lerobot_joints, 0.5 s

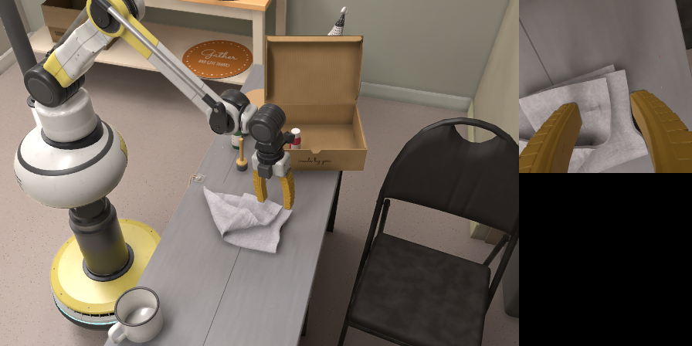R joints 52 46 128 0 84 -88, 437 -529 59, 6 -8 -99, 57 -81 10, 58. Torso joints 101. Camera -33 -1304 1054, 34 63 -70, 88 -48 0
{"j1.pos": 52.4, "j2.pos": 45.8, "j3.pos": 127.9, "j4.pos": -0.2, "j5.pos": 84.1, "j6.pos": -87.6, "grip.pos": 52, "t1.pos": 101.4}

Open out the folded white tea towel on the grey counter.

{"j1.pos": 52.2, "j2.pos": 48.5, "j3.pos": 130.8, "j4.pos": -0.3, "j5.pos": 84.1, "j6.pos": -86.4, "grip.pos": 44, "t1.pos": 101.4}
